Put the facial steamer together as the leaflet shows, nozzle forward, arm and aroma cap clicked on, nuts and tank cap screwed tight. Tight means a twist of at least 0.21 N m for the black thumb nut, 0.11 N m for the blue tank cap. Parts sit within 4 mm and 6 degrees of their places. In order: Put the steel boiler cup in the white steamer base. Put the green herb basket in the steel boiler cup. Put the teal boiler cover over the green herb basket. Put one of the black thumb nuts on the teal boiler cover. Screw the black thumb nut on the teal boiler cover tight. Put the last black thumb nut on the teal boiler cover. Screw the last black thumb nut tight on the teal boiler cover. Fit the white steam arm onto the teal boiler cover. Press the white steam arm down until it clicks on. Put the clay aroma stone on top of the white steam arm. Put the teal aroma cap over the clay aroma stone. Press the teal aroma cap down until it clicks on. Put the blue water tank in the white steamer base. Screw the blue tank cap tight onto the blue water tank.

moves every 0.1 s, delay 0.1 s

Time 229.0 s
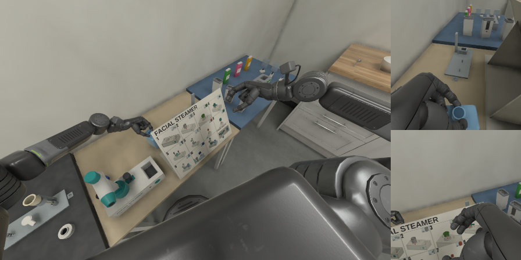C554 R536586344431571483476500597044t515517625i524576626m507576625r490540566l479539559e631558273 L440641347557580483472500404010t515472624i516438625m506456569r490460561l479461555e387576262 E477554

L499478497m500500497r500499497l500500498
L499464492500501500500
L501458482500504500500m500500497r500499498l500499498e483471488
L502457472500505500500t501486496i502513496m500500497r500499498
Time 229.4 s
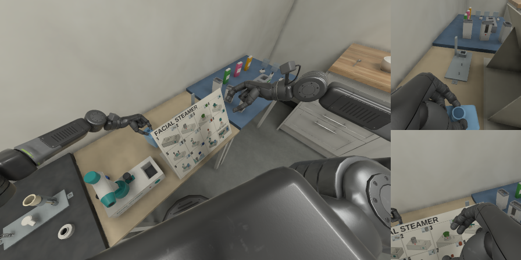C554 R536586344431571483476500597044t515517625i524576626m507576625r490540566l479539559e632558273 L440634345557581483471500404010t515472624i516438625m507456566r490460558l479460553e384571260 E477554

L503459465500506500500t501484495i502515495
L503468460500507500500t502481494i503518493m500499498r500499499l500499499
L503478455500508499500t502479493i503520492m500499499r500499499
L503487451499509499500t503477492i504522491r500498499l500499499e485489471
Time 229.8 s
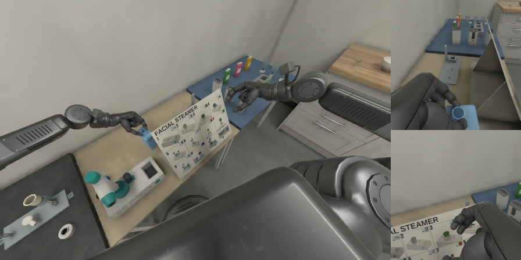C554 R536586344431571483476500597044t515517625i524576626m507576625r490540566l479539559e631558273 L442618332555581479464500407010t515472624i515438625m507456563r490459557l478459552e376561251 E477554

L504494449499509500500t503475492i504523491
L504500451500509500500
L504506453500509499500
L502511465499507499500
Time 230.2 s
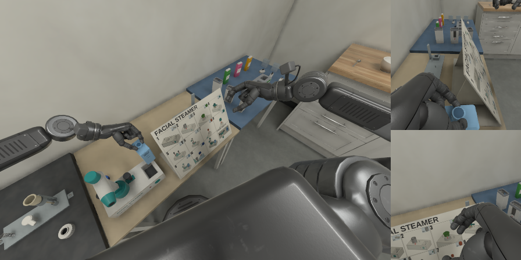C554 R536586344431571483476500597044t515517625i524576626m507576625r490540566l479539559e632558274 L444616310551581472451500413010t515471624i515438625m507455562r490457556l478458551e370558235 E477554

L501516481
L500515493
L500508499500501500500
hold
